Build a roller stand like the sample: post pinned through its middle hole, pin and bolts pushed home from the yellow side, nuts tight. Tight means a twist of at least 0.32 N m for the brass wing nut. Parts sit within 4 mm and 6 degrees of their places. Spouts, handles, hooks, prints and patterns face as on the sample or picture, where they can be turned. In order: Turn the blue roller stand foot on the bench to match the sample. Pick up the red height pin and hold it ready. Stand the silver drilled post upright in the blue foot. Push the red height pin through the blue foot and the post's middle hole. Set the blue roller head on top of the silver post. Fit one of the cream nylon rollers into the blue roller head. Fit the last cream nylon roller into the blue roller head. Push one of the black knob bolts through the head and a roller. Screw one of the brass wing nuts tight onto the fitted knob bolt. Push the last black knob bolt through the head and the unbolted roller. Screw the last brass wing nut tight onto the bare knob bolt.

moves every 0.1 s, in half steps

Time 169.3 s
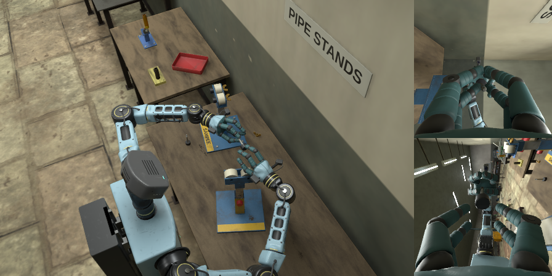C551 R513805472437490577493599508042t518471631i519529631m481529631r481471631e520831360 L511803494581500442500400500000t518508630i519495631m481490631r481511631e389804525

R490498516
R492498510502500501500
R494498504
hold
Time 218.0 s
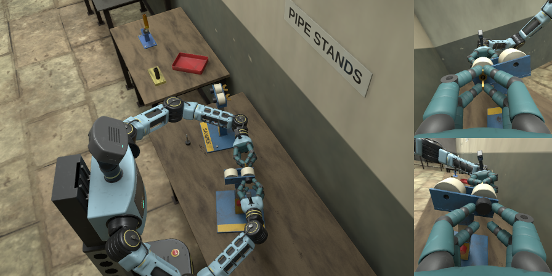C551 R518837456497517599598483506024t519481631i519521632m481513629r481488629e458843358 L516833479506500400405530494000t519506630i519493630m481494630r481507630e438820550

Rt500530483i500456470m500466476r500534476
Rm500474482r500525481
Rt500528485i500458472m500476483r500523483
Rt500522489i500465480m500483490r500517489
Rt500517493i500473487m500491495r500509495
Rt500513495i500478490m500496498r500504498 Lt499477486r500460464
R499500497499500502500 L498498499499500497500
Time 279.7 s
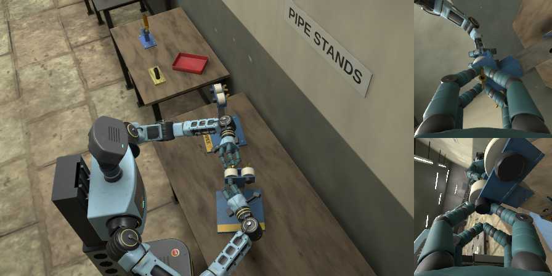C551 R497834455464511593532595501022t519481630i519519631m481505626r481495626e460833351 L500833479502500400560580501000t519506630i519493631m481494630r481507630e424848543

R494486504495498634500 L498498493502500391500
R496486505495498634500 L498498493502500391500
R499486504497498635500 L498498493502500391500e504520470
R501486504497500635500 L496500492502500391500
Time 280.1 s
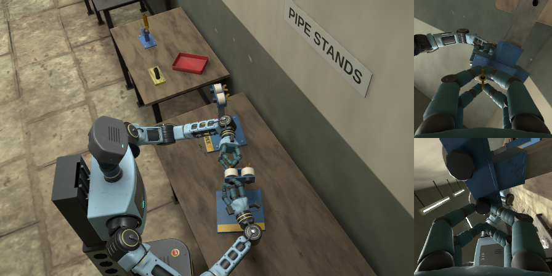C551 R497831455466484593456590499022t519481630i519519631m481505626r481495626e459837353 L500832479502500400596528502000t519506630i519493631m481494630r481507630e424851539

R502488505497500635500 L496500492502500391500
R505490504497498635500 L496500492502500391500
R507492505497498635500e477510475 L498498493502500391500
R509494503497498635500e476502471 L498498493502500391500
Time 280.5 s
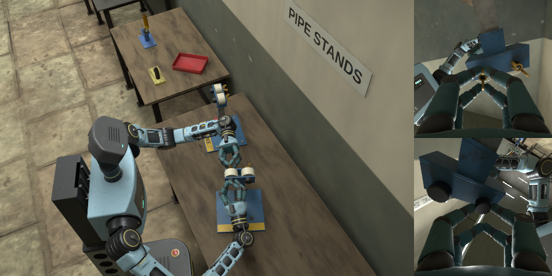C551 R499829455486467593405532497022t519481630i519519631m481505626r481495626e455840349 L500832479502500400594466502000t519506630i519493631m481494630r481507630e425854535

R511496506498500633500e477496469 L498498493502500391500
R511500504497500635500 L496498492502500391500
R509504505497500635500 L496500492502500391500
R509506505497500635500 L498500493502500391500
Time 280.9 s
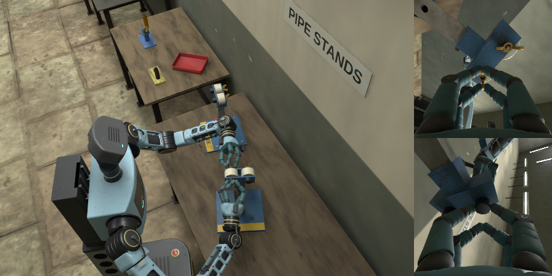C551 R502829455513468594410456498022t519481630i519519631m481505626r481495626e450838342 L500832479503500400555416501000t519506630i519493631m481494630r481507630e425856532

R507508505497500635500 L498500493502500391500e507512473
R505510504497500635500 L498498493502500391500
R503510503497500635500 L496498492502500391500
R501512504497500635500 L496498492502500391500
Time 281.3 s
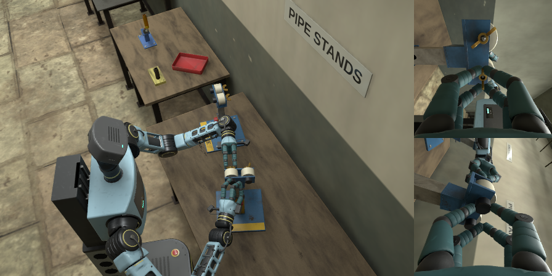C551 R504831455531489594468405499022t519481630i519519631m481505626r481495626e449832337 L500832479503500400494400500000t519506630i519493631m481494630r481507630e426857528

R498512506498500633500t500530485i500456469m500473480r500527480 L498500493504500391500
R495512507497500628500 L498498495503500395500
R493510508495500623500 L498498493503500399500e509506475
R492510506496500619500e548320527 L496498492503502401500
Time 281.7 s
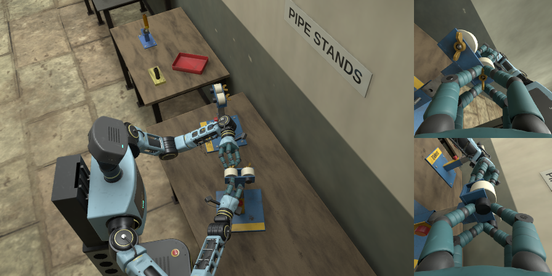C551 R503834456529513595541409500022t519481630i519519631m481505626r481495626e455814335 L500832479503500400438421498000t519506630i519493631m481494630r481507630e427858526

R492510506494500621500e541304553 L497498490503502401500
R492508504493500623500e531304581 L497500490503500399500
R491506501492500626500t500531484i500457470e521330592 L497498490503500395500
R490504499490500630500e515378590 L497500490502500392500
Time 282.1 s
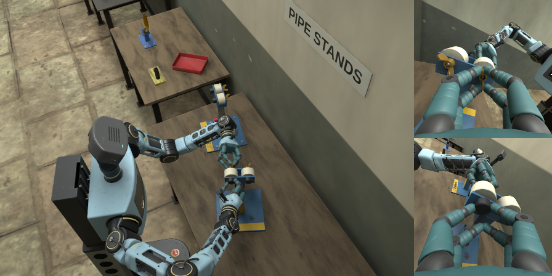C551 R502836456512530595591459502022t518481630i519519631m481505626r481495626e460784345 L500832479503500400405470497000t519506630i519493631m481493630r481507630e427859522

R487502500489500634500e517422584 L499500491502500391500
R487500502491498611500 L499500491504500410500
R490500503493498569500 L498498493503500444500
hold
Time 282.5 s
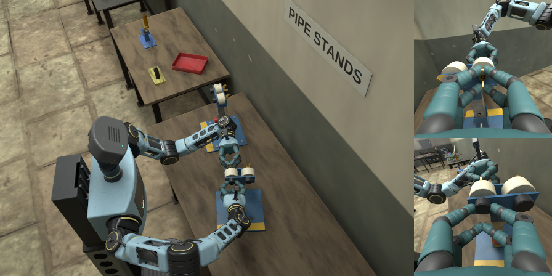C551 R500836455492535593599515503022t518481630i519519631m481505626r481495626e463774355 L500832479503500400401516497000t519506630i519493631m481493630r481507630e428860520

hold
hold
R497498503
Lt500475485r500461465
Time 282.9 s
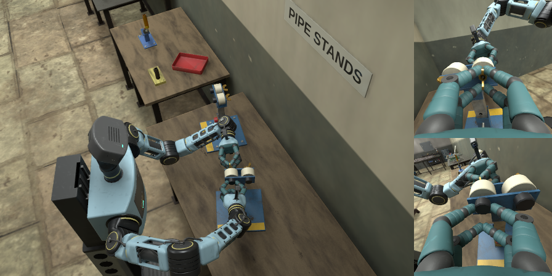C551 R500836455491535593598517503022t518481630i519519631m481505626r481495626e463773356 L500832479503500400402517497000t519506630i519493631m481493630r481507630e428860520

hold
Rt500524489i500465480m500479486r500521486
Rt500509497i500487495m500492496r500508496 L498500495
R497500501500500500500t500499500i500501500m500501500r500499500 L497500497
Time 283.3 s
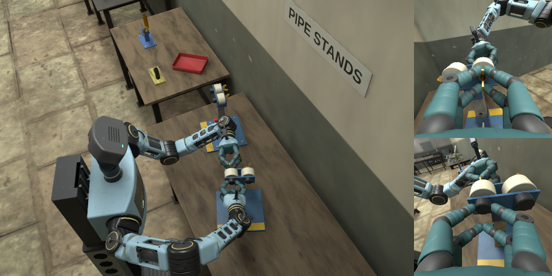C551 R500836455491535593598517503023t518481630i519520631m481506626r481494626e463773356 L500832479503500400402517497000t519506630i519493631m481493630r481507630e428860520

Rt500497500i500503500m500503500r500497500
Rt500495500i500504500m500504500r500496500 L498500499
R498498499t500493501i500506500m500513503r500487503
R499498497500500494500i500504500m500515504r500485504 L497498503501500504500
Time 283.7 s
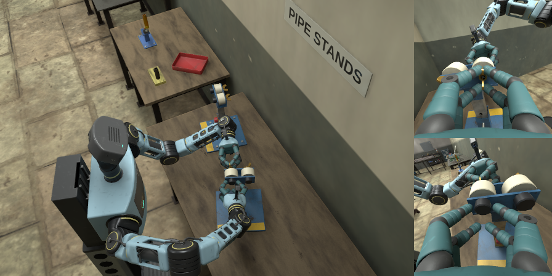C551 R500836455491535593598517503033t518476631i519524631m481511627r481489627e463773356 L500833478503500400402517497000t519506630i519493631m481493630r481507630e428860520

R501500498500500458500t500498501i500502500m500513504r500487504e493522466 L497498503500500536500
R506500500503500414500m500509502r500491502 L497498501498500571500
R509498499504500385500 L498498499498500597500
R509492499505500372500 L498498499496500607500
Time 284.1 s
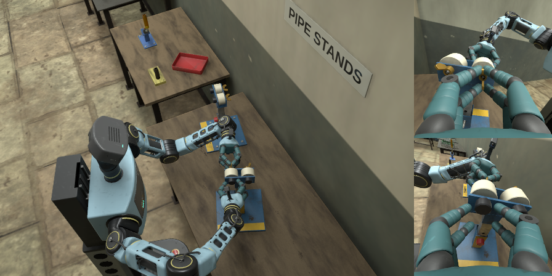C551 R501836456508533594595469503037t518473632i519526631m481524631r481476631e461780348 L500832479503500400403477497000t519506630i519493631m481493630r481507630e428859522

R509490499504500368500 L498498499498500609500
R509490499505502366500m500501500 L498500499498500609500e498496512
R510488497505502366500 L497500501498500609500
R509488493506502367500r500499500 L497500501496498609500
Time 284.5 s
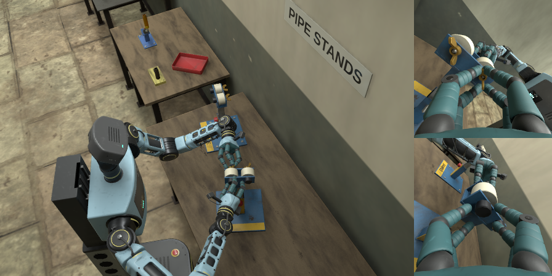C551 R503834456528516595545411502037t518473632i519526631m481525631r481475631e457806336 L500832479502500400437423498000t519506630i519493631m481493630r481507630e427859524

R506486494506502367500t501501499 L497498501496498609500
R502486494506502367500 L497498501498500609500
R499486496506504367500e436658533 L497498501497500611500
R498488495506502369500e438644550 L498500499497500611500
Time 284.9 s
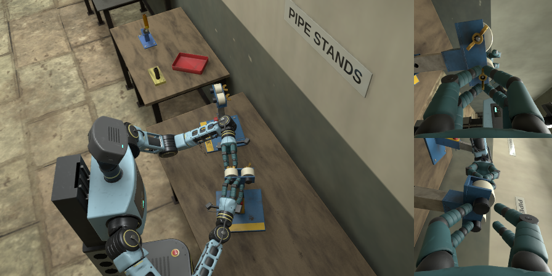C551 R504831455530489595469405499036t519475631i519526631m481526631r481474631e448833337 L500832479502500400497400500000t519506630i519493631m481493630r481507630e426857528

R492492497508502369500e447626562 L498498499495498611500
R490494499506500369500e460602571 L498498499496498609500
R487494500508500367500e479578573 L497498501496500609500e499492515
R485494501506500367500e496556573 L497498501498500609500
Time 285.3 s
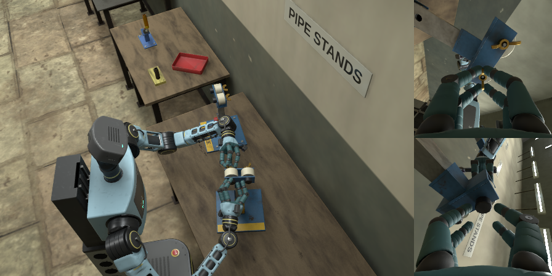C551 R502829455513468594411455497036t519475631i519526631m481526631r481474631e441851347 L500832479503500400558419502000t519506630i519493631m481493630r481507630e425856531

R483496500506500369500e510536567 L497498501497500611500
R483498500506500369500e523520561 L496498499497500611500
R483500500506500369500e535500551 L496498499495500611500
R483504500506500369500e543488541 L496500499496500609500
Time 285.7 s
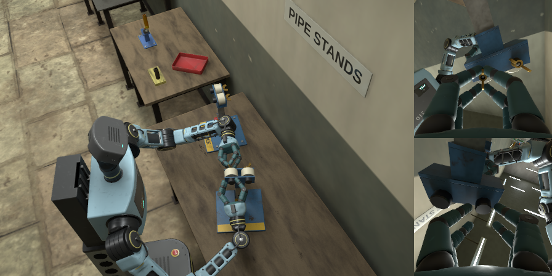C551 R499829455486466593405531497036t519475631i519526631m481526631r481474631e444856358 L500832479503500400596472503000t519506630i519493631m481493630r481507630e425855534

R485504499504500368500 L497498501498500609500
R487506500504500368500 L498500499498500609500
R490508499504500368500 L498498499498500609500
R490510499504500368500 L498498499495500611500
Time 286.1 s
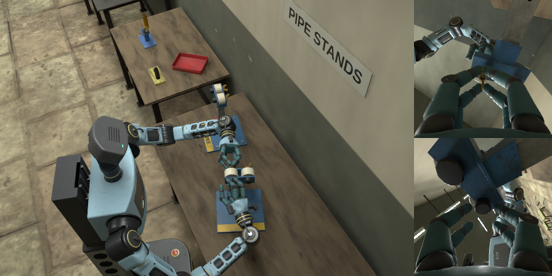C551 R497831455466484592455589499036t519475631i519526631m481526631r481474631e451853363 L500833479503500400593536502000t519506630i519493631m481493630r481507630e424852539

R494512498504500368500 L498498499495500611500
R496512499504500368500 L498500499497500611500e500484517
R500512500504500368500 L498498499498500609500
R503512499504500368500 L498498499498500609500
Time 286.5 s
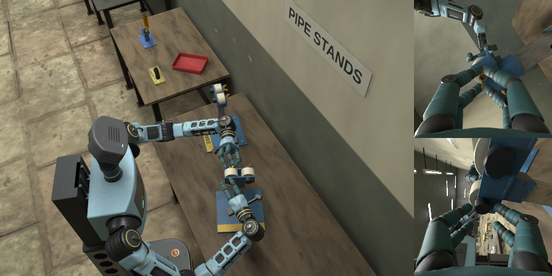C551 R497834455464511593531595501036t519475631i519526631m481526631r481474631e455849363 L500832479502500400552585501000t519506630i519493631m481493630r481507630e424849542

R505510498504500368500 L498498499498500609500
R507508498504500368500 L498498499498498609500
R509506499504500368500 L497498501498498609500
R509504499504500368500 L498498499496498609500e501482515
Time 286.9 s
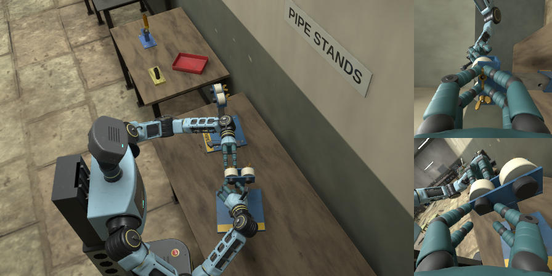C551 R499836455482532593589545503036t519475631i519526631m481526631r481474631e454848359 L500832479503500400490599500000t519506630i519493631m481493630r481507630e424845546

R511502500503500370500 L498500499495500611500
R511500500503500370500 L498500499497500611500
R511496500503500370500 L498500499497500611500
R509494499504500374500 L498498499498500603500
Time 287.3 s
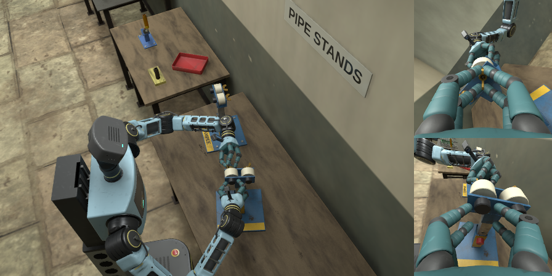C551 R502836455509534594595469502036t519475631i519526631m481526631r481474631e449849354 L500832479502500400431572498000t519506631i519493631m481493630r481507630e424841549

R505496498503500412500 L498498499498498573500
R501496498501500454500
hold
hold
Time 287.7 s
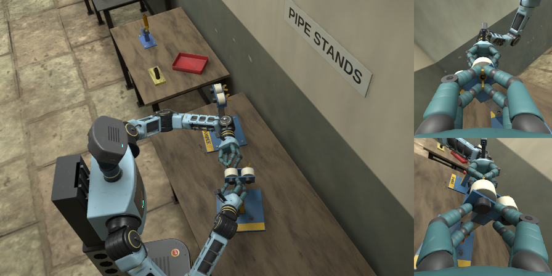C551 R503836455518529594582443502036t519475631i519526631m481526631r481474631e446851352 L500832479503500400416554497000t519506631i519493631m481493630r481507630e424839551

R498500499 L498500499500500500500
R498500499500500500500
hold
Rt500511500i500488500m500489500r500511500 L498498499
hold
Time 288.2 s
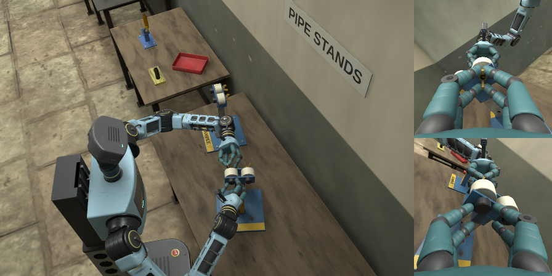C551 R503836455518529594582443502026t519479631i519522631m481521631r481479631e446851352 L500832479503500400416554497000t519506631i519493631m481493630r481507630e424839551

Rt500511500i500488500m500489500r500511500
Rt500505498i500491497m500494498r500506498
Rt500517493i500473487m500480490r500520490
Rt499527485i500459474m500467478r500532478
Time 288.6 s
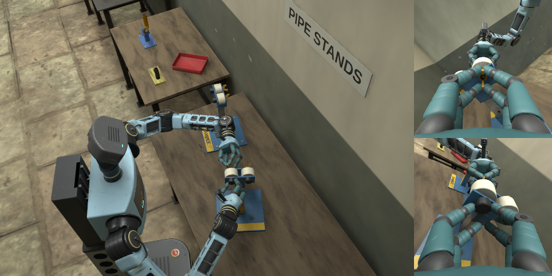C551 R502836455518529594582443502023t519481631i519519632m481506627r481494626e445851352 L500832479503500400416554497000t519506631i519493631m481493630r481507630e424839551

Rt499530483i500457470m500469477r500531477
Rt500532483i500455469m500472480r500528480
hold
hold
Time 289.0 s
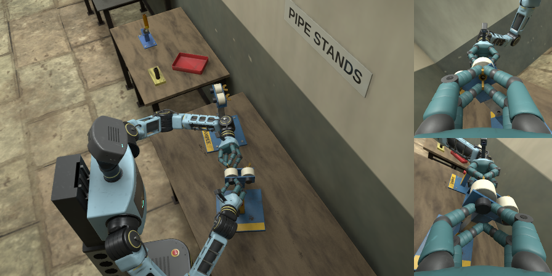C551 R502836455518529594582443502022t519481630i519519631m481505626r481495626e446851352 L500832479503500400416554497000t519506631i519493631m481493630r481507630e424839551

hold
R494502500500500542500 L498498499501500460500
R490502499497500586500 L499498497503500418500e504522482
R487502500497500618500 L499500497504500387500
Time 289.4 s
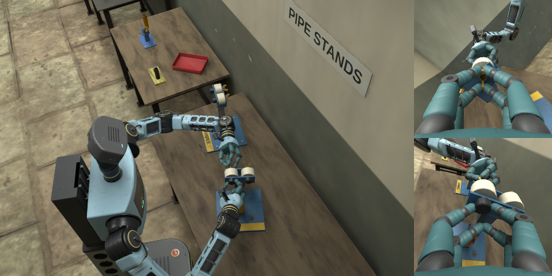C551 R501836455509534594595469502022t519481630i519519631m481505626r481495626e447850353 L500832479503500400434575498000t519506631i519493631m481493630r481507630e424840550

R485500501495498628500 L499500497504500379500
R485498501497498630500 L499500497503500376500
R485496501495498630500 L499498497504500374500
R485494501495500630500e523498538 L499498496504500374500
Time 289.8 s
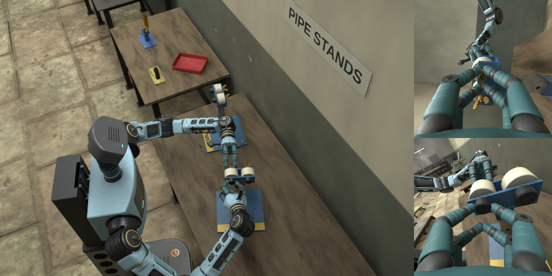C551 R499836455482532593590544503022t519482630i519519631m481505626r481495626e454847358 L500832479503500400501600500000t519506631i519493631m481493630r481507630e424845546

R487492502495500630500 L499498496504500374500
R487490502495500630500 L499498497504500374500
R489488500497500630500 L499498497504500374500e504524470
R491488501497500630500 L497498497503500376500
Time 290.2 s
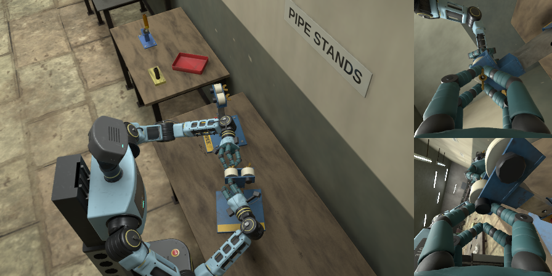C551 R497834455464512593534594501022t519482630i519519631m481505626r481495626e455848362 L500832479502500400569573502000t519506631i519493631m481493630r481507630e424849542

R494486500497500630500 L497498497503500376500
R497486501497498630500 L498496495503500376500
R499486502497498630500 L497496497502500374500
R502488501497500630500 L497498497502500374500
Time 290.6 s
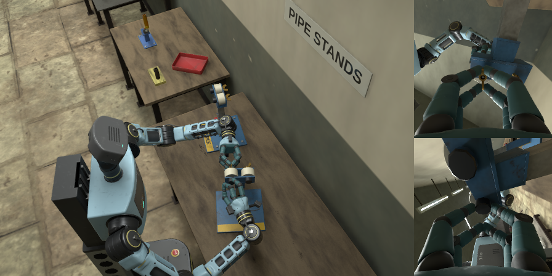C551 R497831455465485592459591499022t519482630i519519631m481505626r481495626e453851364 L500832479502501400600508502000t519506631i519493631m481493630r481507630e425852538

R504488501497500630500 L497498497502500374500e505520468
R506490500497500630500 L498496495501500375500
R508492501497500630500 L498498495503500376500
R510496501497500630500 L498498495503500376500
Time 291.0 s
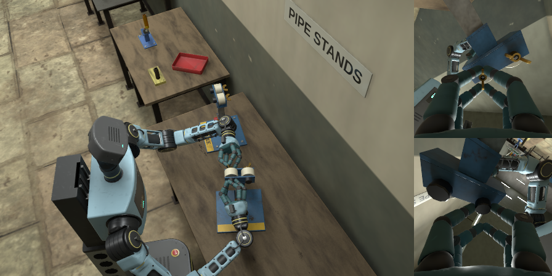C551 R499829455485467593407536497022t519482630i519519631m481505626r481495626e446855360 L500832478502501400579439502000t519506631i519493631m481493630r481507630e425855533

R510498501497500630500 L497498497504500374500
R510498501497500630500 L497498497502500374500
R510500501497500630500 L498498495502500374500e506512470
R508504501497500630500 L498498495504500374500
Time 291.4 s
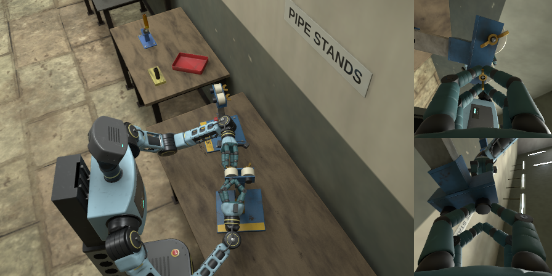C551 R502829455511467594408461498022t519482630i519519632m481505626r481495626e441854351 L500832478503500400516401500000t519506631i519493631m481493630r481507630e426857529

R508506501497500630500 L498498495504500374500
R506508500497500628500 L498500495504502374500
R506510502497500628500 L497500497503502376500
R501510503497500630500 L497500497503502376500e509506474
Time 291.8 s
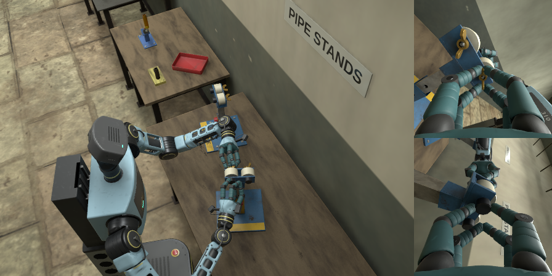C551 R504831456530486594461408498022t519482630i519519631m481505626r481495626e444843341 L500832478503500400446416498000t519506631i519493631m481493630r481507630e426858526

R499512502495500630500 L496498494504500374500
R497512501495500630500 L496498494504500374500
R496512501495500630500 L498498495504500374500
R496512501494500631500 L498500495504502374500
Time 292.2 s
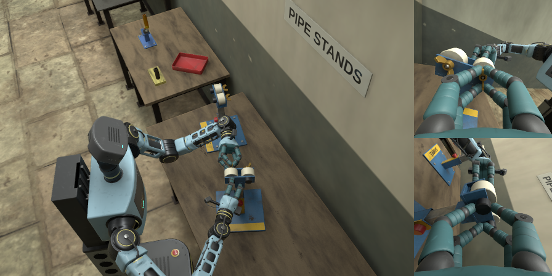C551 R503834456530512595537407500022t519482630i519519631m481505626r481495626e454819335 L500832478503500400403475497000t519506631i519493631m481493630r481507630e427859522

R494510500493500623500 L498498495504502381500
R499504497493500587500 L498498495504500417500
R501500498495500545500 L498498495503500456500
R498498499497500516500
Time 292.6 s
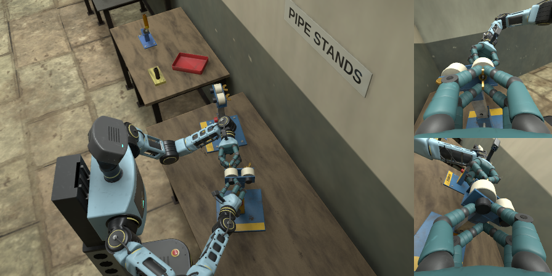C551 R503836455521526594576435501022t519481630i519519631m481505626r481495626e459796338 L500832478503500400402520497000t519506631i519493631m481493630r481507630e427860520

Lt500475486i500540468r500461464
R499498502
hold
L499498497500500500500
R499498502t500517494i500474488m500485491r500515491
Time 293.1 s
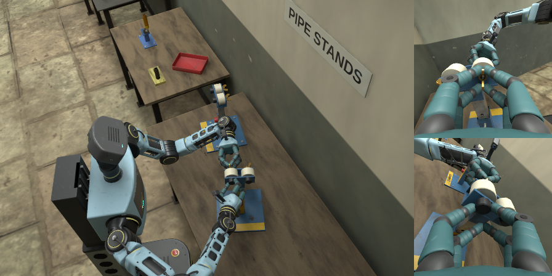C551 R503836455521527594576435502022t519481630i519519631m481505626r481495626e459795339 L500832478503500400402521497000t519506631i519493631m481493630r481507630e428860520

Rt500501500i500501500m500499500r500499500
Rt500498500i500502500m500502500r500498500 L498500499
Rt500496500i500504500m500504500r500497500
Rt500493500i500506500m500512502r500489502
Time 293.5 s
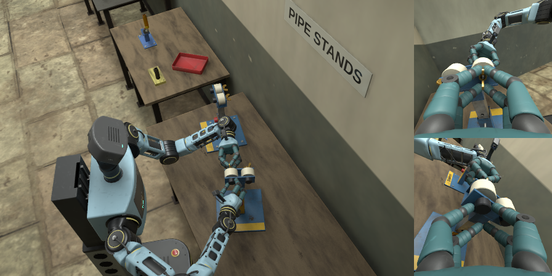C551 R503836455521527594576435502029t519477631i519523632m481508627r481492627e459795339 L500832478503500400402521497000t519506631i519493631m481493630r481507630e428860520

Rt500492500m500515503r500486503
Rt500496500i500503499m500514503r500486503 L498498499
R496498499t500501500m500510502r500490502
Rr500494502
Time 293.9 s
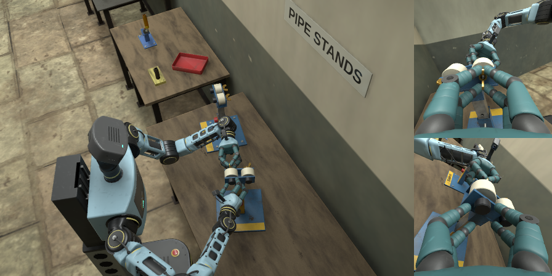C551 R503836455521527594576435502038t519473631i519527631m481523630r481477630e459795339 L500832478503500400402521497000t519506631i519493631m481493630r481507630e428860520

Ri500499500
Rm500502501r500498501
R499500497
R499498497501500485500 L497500501500500523500e503500497
R501496498501500462500 L497498501498500565500
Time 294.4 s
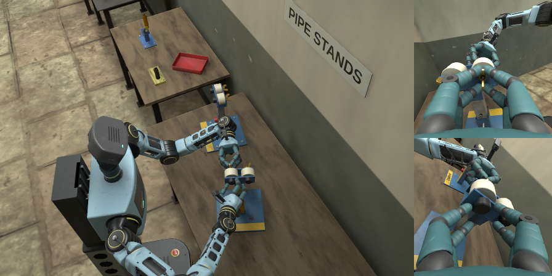C551 R503835455521526594575434502036t519474631i519526631m481526631r481474631e459796338 L500832478503500400402518497000t519506631i519493631m481493630r481507630e428860520

R500494500502500439500 L497498501498500603500
R502494501502500427500 L498498499496500626500
R503492499504500423500 L497500501496500632500e497494516
R503492497502502422500 L496498501497500635500
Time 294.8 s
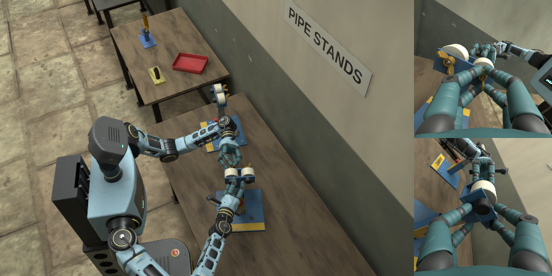C551 R503834455529516594544410501035t519474631i519526631m481526631r481474631e456811335 L500832478502500400412453498000t519506631i519493631m481493630r481507630e427859523

R501492496502502422500 L497498501497498635500
R501492498504502423500 L497498501497498635500
R498490499504500421500 L497498501495498634500
R498492499504500421500 L497498501495500634500e498494516
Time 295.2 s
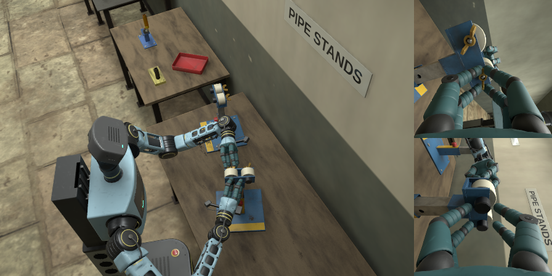C551 R504832455533498595494400500035t519474631i519526631m481526631r481474631e450827335 L500832478503500400481402499000t519506631i519493631m481493630r481507630e426858527

R498492499504500423500 L498498499495500634500
R496492499504500423500 L498498499495500634500
R494492500504502423500 L498498499495500634500
R494492500504502423500 L497498501495500634500
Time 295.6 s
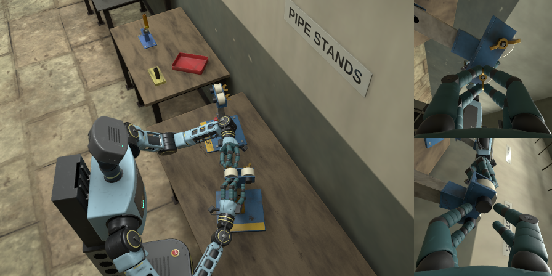C551 R504831455528482594450413499035t519474631i519526631m481526631r481474631e445841339 L500832478503500400557418501000t519506631i519493631m481493630r481507630e426857530

R492494499504502423500 L497498501497500635500
R492494499504500423500 L498498499497500635500e498486523
R491494501504500423500 L498500499497500635500
R491494501504500423500 L498500499495498634500
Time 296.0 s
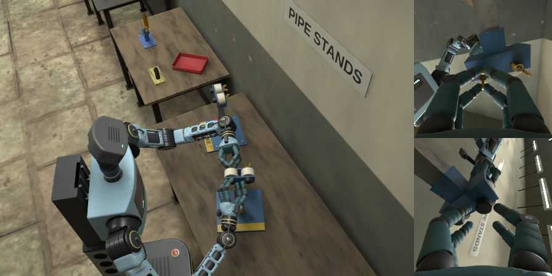C551 R503829455517470594417445498035t519474631i519526631m481526631r481474631e441850346 L500832478502500400599484502000t519506631i519493631m481493630r481507630e425854535

R492496499504500436500 L497500501498498609500
R494498500501500460500 L497498501498500567500
hold
hold
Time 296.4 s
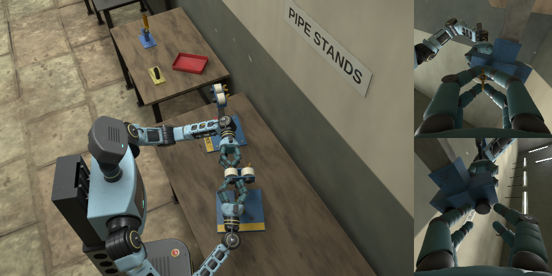C551 R502829455510466594406466497035t519474631i519526631m481526631r481474631e441853350 L500832478502500400597523502000t519506631i519493631m481493630r481507630e425852538

hold
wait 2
R498496499
R498494499499502502500
hold
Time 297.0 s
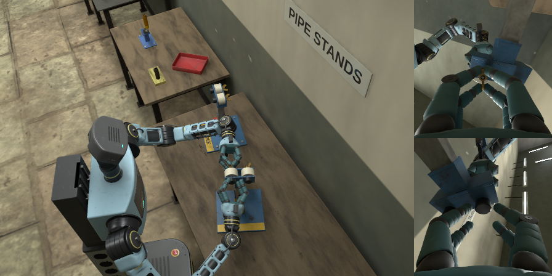C551 R502829455510466594406465497035t519474631i519526631m481526631r481474631e441853350 L500832478502500400597523502000t519506631i519493631m481493630r481507630e425852538

hold
hold
Rt499506500i500494500m500494500r500506500
Rt499512500i500488500m500488500r500512500 Lt500474484m500538466
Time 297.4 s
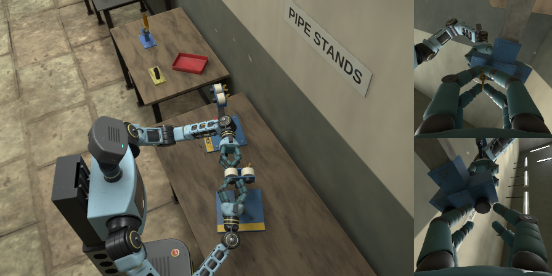C551 R502828455511467594407465498029t519477631i519523631m481523631r481477631e441853350 L500832478502500400597523502000t519506631i519493631m481493630r481507630e425852538

Rt500512500i500488500m500488500r500512500
Rt500505499i500493498m500493498r500507498
Rt500515493i500475488m500480490r500520490
Rt500525485i500460475m500468478r500532478
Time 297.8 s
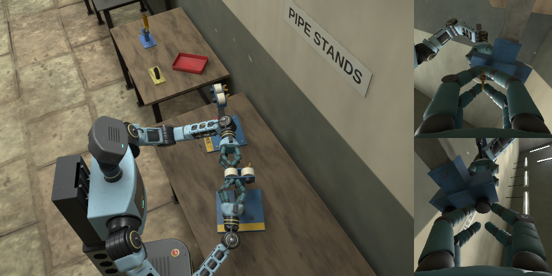C551 R502828455511467594406465498023t518481631i519520631m481506627r481494627e441853350 L500832478502500400597523502000t519506631i519493631m481493630r481507630e425852538

Rt500529483i500457471m500468476r500532476
Rt500531483i500456470m500472479r500528479
Rt500530484m500473480r500527480
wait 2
R503502499499500540500 L496498499500500475500
